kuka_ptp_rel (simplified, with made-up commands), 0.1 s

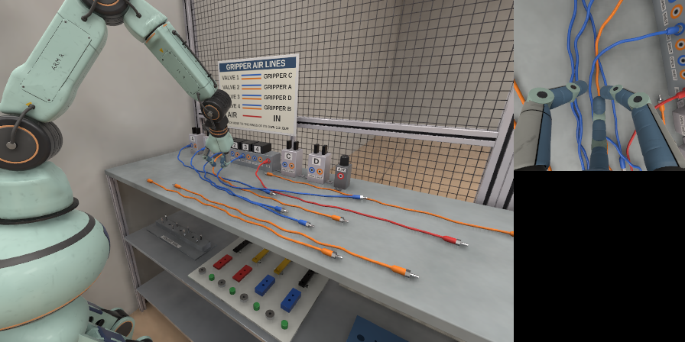R joints 27 23 113 53 40 -27, 474 -111 87, 34 35 -87, 74 -68 2, 15, tips 0 -27 147, 9 5 146, -9 5 147. Torso joints 286. Base. Camera -127 -748 366, 74 58 -34, 61 -79 -2

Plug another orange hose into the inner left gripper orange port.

PTP_REL {A1 0.06, A2 -0.56, A3 1.55, A4 -0.87, A5 1.09, A6 -4.75}
